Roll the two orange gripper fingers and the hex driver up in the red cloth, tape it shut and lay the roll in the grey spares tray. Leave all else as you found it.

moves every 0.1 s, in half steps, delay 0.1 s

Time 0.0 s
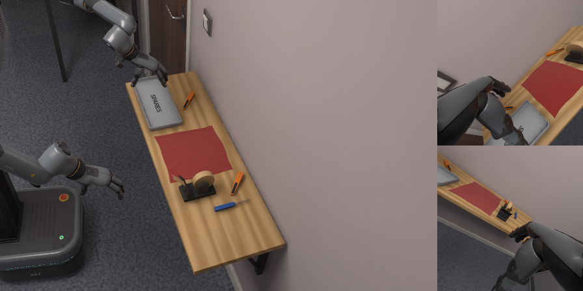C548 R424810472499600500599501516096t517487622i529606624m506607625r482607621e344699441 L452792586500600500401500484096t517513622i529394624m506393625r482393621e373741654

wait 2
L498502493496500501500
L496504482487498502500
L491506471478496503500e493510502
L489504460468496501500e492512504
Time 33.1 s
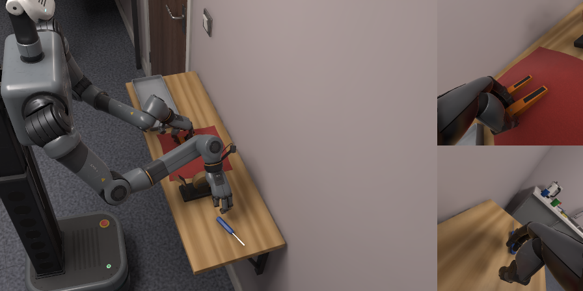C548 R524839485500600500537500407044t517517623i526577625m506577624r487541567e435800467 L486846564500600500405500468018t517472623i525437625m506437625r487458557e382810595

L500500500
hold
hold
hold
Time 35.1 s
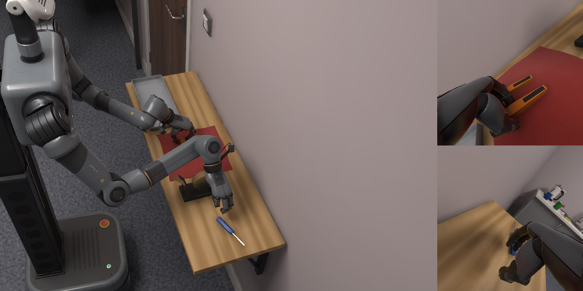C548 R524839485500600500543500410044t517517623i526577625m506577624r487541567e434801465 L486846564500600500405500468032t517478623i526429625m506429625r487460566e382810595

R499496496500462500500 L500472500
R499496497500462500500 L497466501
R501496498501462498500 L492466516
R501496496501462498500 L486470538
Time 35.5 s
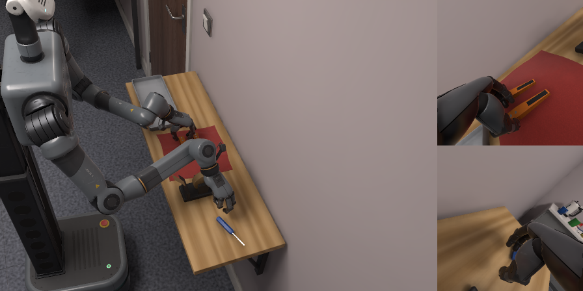C548 R524838485499600499566500425044t517517623i526577625m506577624r487541567e431801458 L486841564500600500405500468032t517478623i526429625m506429625r487460566e383810595

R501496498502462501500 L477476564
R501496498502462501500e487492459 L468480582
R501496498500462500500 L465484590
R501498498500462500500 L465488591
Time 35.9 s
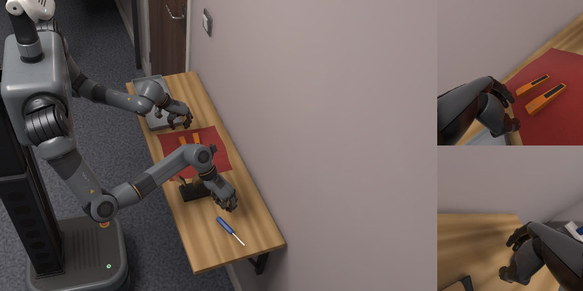C548 R525838484499600500584501446044t517517623i526577625m506577624r487541567e427801450 L482836577500600500405500468032t517478623i526429625m506429625r487460566e377810601

R501498496501462498500 L465492591e451484548
R499498496501462498500 L466492594
R501496498502462501500 L467492592
R501496498502462501500 L466494588
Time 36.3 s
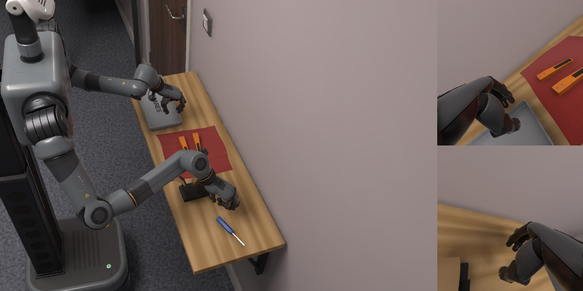C548 R525837484500600499596500473044t517517623i526577625m506577624r487541567e425798442 L474833596500600500405500468032t517478623i526429625m506429625r487460566e366807611

R501496496500464500500 L472496571
R501498496500464500500 L482498551
R501498496500462500500e500476466 L490500526
R501498496502462501500
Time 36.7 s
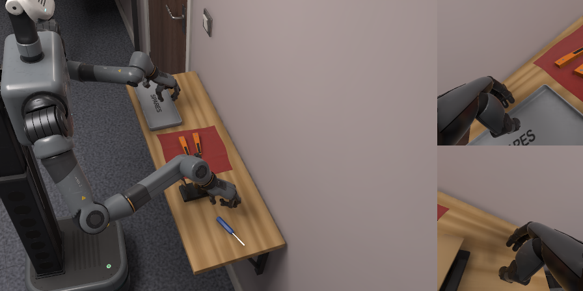C548 R525837483500600499600500500044t517517623i526577625m506577624r487541567e424795436 L468832612500600500405500468032t517478623i526429625m506429625r487460566e357803616

R501498496502462501500 L500500500
R501498498503462499500
R501496498501462498500
R501498498500462500500
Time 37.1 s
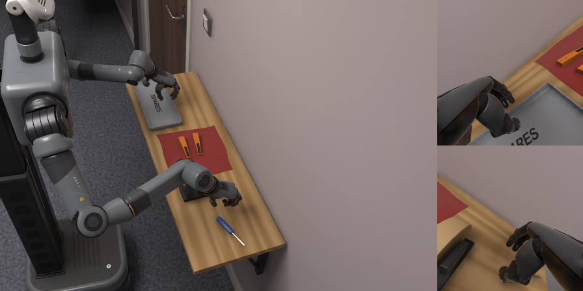C548 R525836483500600500596500529044t517517623i526577625m506577624r487541567e425790430 L468832613500600500405500468032t517478623i526429625m506429625r487460566e357803617

R501498498500462500500
R501498496500462500500
R501498498502462501500
R501498498502462501500
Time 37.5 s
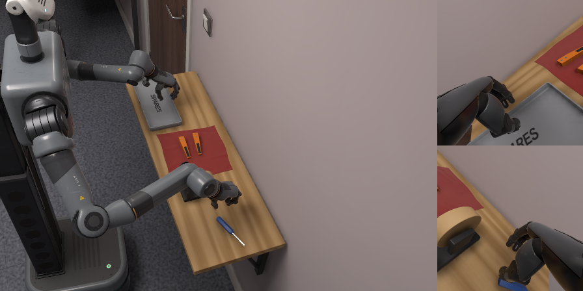C548 R526836482500600499584500555044t517517623i526577625m506577624r487541567e427784426 L468833613500600500405500468032t517478623i526429625m506429625r487460566e357803617

R501498498500462500500
R501498498500462500500
R501498496500462500500
R501498496500462500500
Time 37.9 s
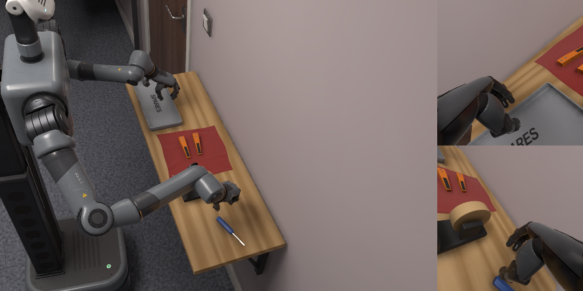C548 R526836482500600500565500576044t517517623i526577625m506577624r487541567e432779424 L468833613500600500405500468032t517478623i526429625m506429625r487460566e357803617

R501500498500462500500
R501500498500462500500
R501500498500462500500
R501500498500462500500
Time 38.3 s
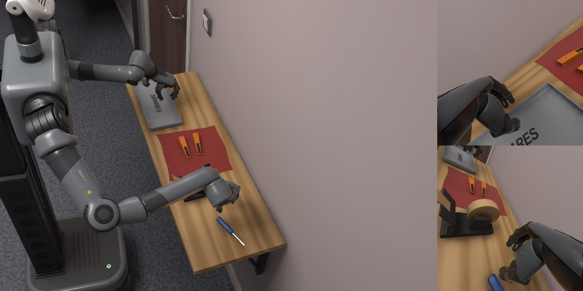C548 R526836481500600500541500591044t517517623i526577625m506577624r487541567e436777427 L468833613500600500405500468032t517478623i526429625m506429625r487460566e357803617

R501500496499462502500
R501500498499462502500
R501502498500462500500
R501504498500462500500
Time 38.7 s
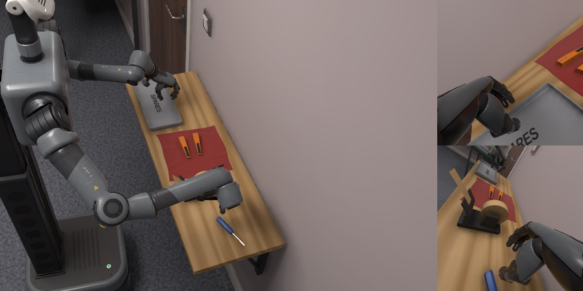C548 R526836480500600500514500599044t517517623i526577625m506577624r487541567e443775431 L468833613500600500405500468032t517478623i526429625m506429625r487460566e357803617

R501506498500464500500
R501506498500464500500
R501510498500470500500
R503512499500478500500
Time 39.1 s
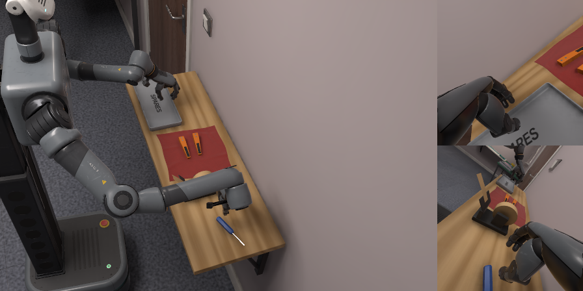C548 R526837480500600500486500599044t517517623i526577625m506577624r487541567e449774438 L468833613500600500405500468032t517478623i526429625m506429625r487460566e357803617

R500510500500488500500
hold
hold
hold
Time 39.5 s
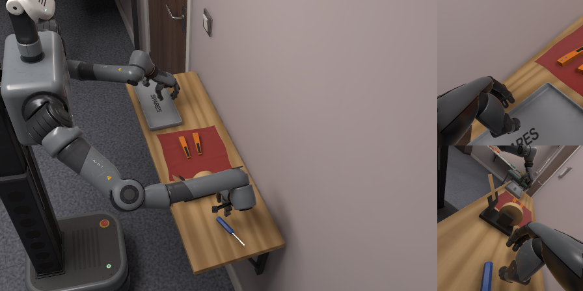C548 R526839480500600501475499597044t517517623i526577625m506577624r487541567e452774442 L468833613500600500405500468032t517478623i526429625m506429625r487460566e357803617

R502498494498510499500
R503496491498520499500
R503492486500528500500
R502492482502534501500
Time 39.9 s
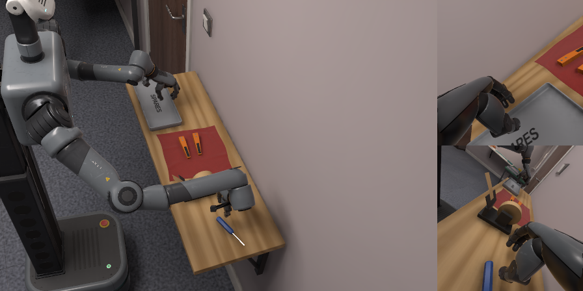C548 R527839479500600499482501598044t517517623i526577625m506577624r487541567e450774440 L468833613500600500405500468032t517478623i526429625m506429625r487460566e357803617

R503492480502536501500
R503492480500536500500
R504494482500536500500e472496466
R504496482500536500500
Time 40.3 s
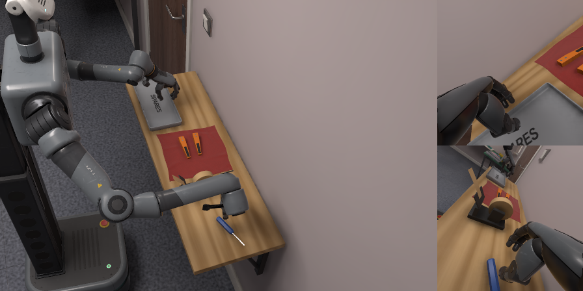C548 R527837475500600500508500600044t517517623i526577625m506577624r487541567e444775433 L468833613500600500405500468032t517478623i526429625m506429625r487460566e357803617

R504496482500536500500
R504496482500536500500
R503496480500538500500
R502498482500536500500
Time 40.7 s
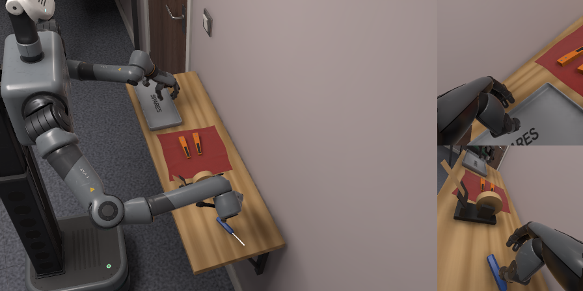C548 R529836471499600500535500594044t517517623i526577625m506577624r487541567e439774427 L468833613500600500405500468032t517478623i526429625m506429625r487460566e357803617

R504498482500536500500
R504500482500536500500
R504504482500536500500
R502508482500534500500
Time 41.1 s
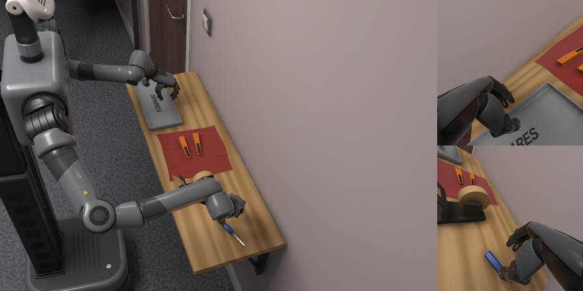C548 R529836467499600500559500581044t517517623i526577625m506577624r487541567e433774422 L468833613500600500405500468032t517478623i526429625m506429625r487460566e357803617

R503514486501528498500
R502518490499520497500
R499514496498510499500
R500504500500504500500
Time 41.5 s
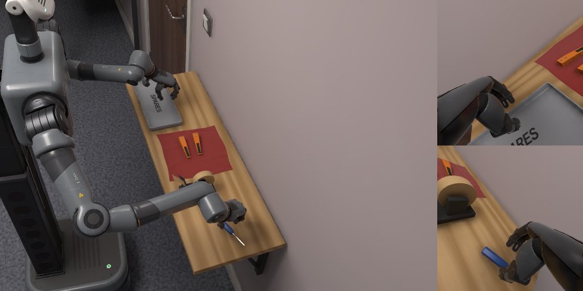C548 R530839464500600500575500567044t517517623i526577625m506577624r487541567e430776421 L468833613500600500405500468032t517478623i526429625m506429625r487460566e357803617

R500500500
hold
hold
R500504500
R499510497500502500500
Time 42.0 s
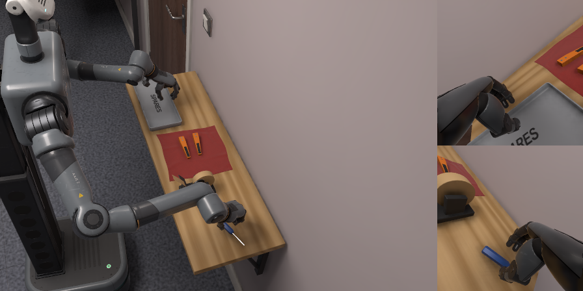C548 R530839464500600500576500565044t517517623i526577625m506577624r487541567e429776421 L468833613500600500405500468032t517478623i526429625m506429625r487460566e357803617

R499512497
R499512497500502500500
R499512497
R499512497500502500500
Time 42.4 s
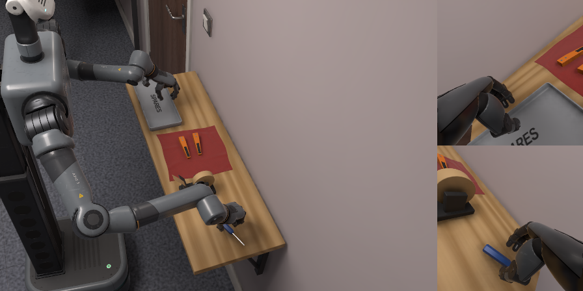C548 R530841464500600500577500564044t517517623i526577625m506577624r487541567e429777421 L468833613500600500405500468032t517478623i526429625m506429625r487460566e357803617

R499512497
R500512500
R500512500
R500510500
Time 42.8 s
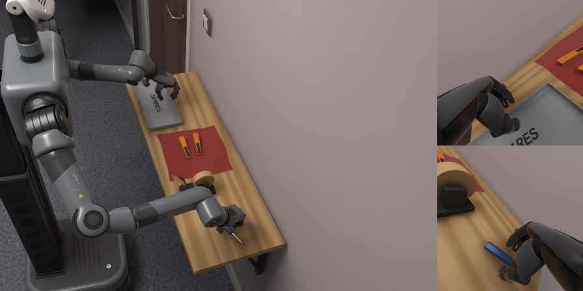C548 R530844463500600500577500564044t517517623i526577625m506577624r487541567e429778422 L468833613500600500405500468032t517478623i526429625m506429625r487460566e357803617

R500510500
R500510500
R500512500
R500512500
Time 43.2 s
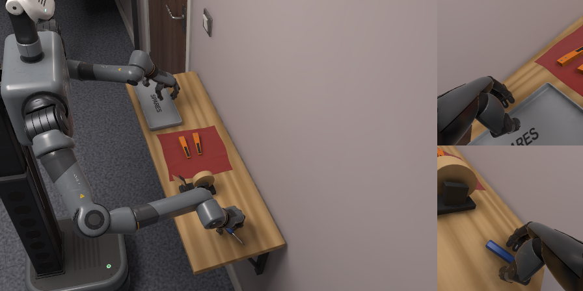C548 R530846463500600500577500564044t517517623i526577625m506577624r487541567e429779423 L468833613500600500405500468032t517478623i526429625m506429625r487460566e357803617

R500510500
R500510500
R498500499
hold
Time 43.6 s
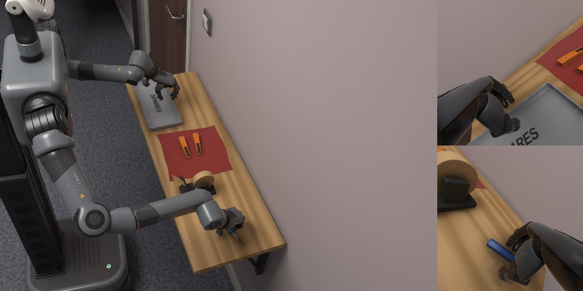C548 R530848463500600500577500564045t517516623i526577625m506577624r487541567e429779423 L468832613500600500405500468032t517478623i526429625m506429625r487460566e357803617

hold
hold
R500500500
hold
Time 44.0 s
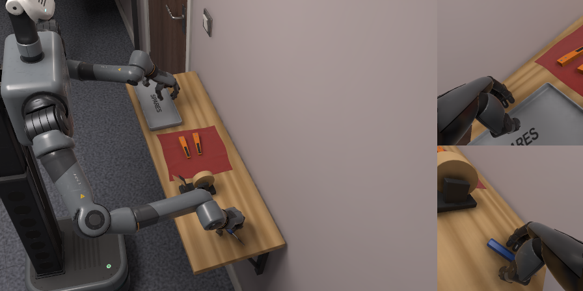C548 R530848463500600500577500564044t517517623i526577625m506577624r487541567e429779423 L468833613500600500405500468032t517478623i526429625m506429625r487460566e357803617

Rt500506500i499494500m500495500
Rt500511500i499489500m500489500
Rt500512500i499488500m500489500
Rt500511500i499487500m500488500
Rt500510500i499494500m500490500
